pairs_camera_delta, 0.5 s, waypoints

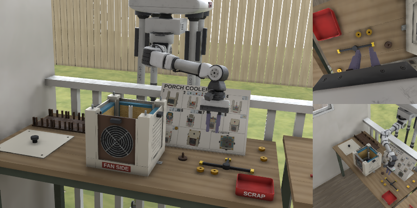R 223 101 1408, -9 99 9, -96 -11 27, 26. Base. Camera 658, 3 -96 -29

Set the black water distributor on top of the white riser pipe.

position x=+73 y=+78 z=+41 rotation rx=+2.1 ry=+0.2 rz=-0.5 | base forward=+0 left=+0 turn_left=+0.0
